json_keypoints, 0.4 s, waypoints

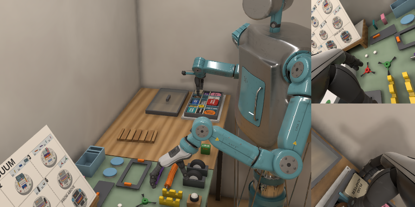R 126 -640 829, -1 -1 -100, -48 -88 1, 52, tips 15 12 125, 23 78 126, 7 79 125. L 524 239 906, 0 0 -100, -100 0 0, 96, tips 15 12 123, 21 -106 124, 4 -106 125. Base. Camera 758 1203 1668, -18 -89 -43, -98 21 -3
{"right": {"points": [126.9, -638.4, 949.2, 142.9, -608.2, 828.7, 108.7, -671.4, 829.7], "thumb": [14.9, 11.8, 124.6], "index": [23.4, 78.4, 125.6], "middle": [6.7, 79.1, 125.3]}, "left": {"points": [523.5, 238.8, 1026.4, 465.5, 238.8, 906.4, 581.5, 238.8, 906.4], "thumb": [15.2, 12.0, 123.1], "index": [21.2, -105.6, 124.2], "middle": [4.1, -106.2, 125.3]}, "base": [0.0, 0.0, 0.000]}

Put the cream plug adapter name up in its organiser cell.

{"right": {"points": [126.6, -639.0, 948.3, 145.5, -603.3, 827.8, 105.7, -676.7, 828.8], "thumb": [14.9, 8.8, 124.6], "index": [23.5, 85.9, 125.7], "middle": [6.7, 87.1, 125.3]}, "left": {"points": [523.5, 238.6, 1026.6, 465.5, 238.5, 906.6, 581.5, 238.5, 906.6]}, "base": [0.0, 0.1, 0.000]}
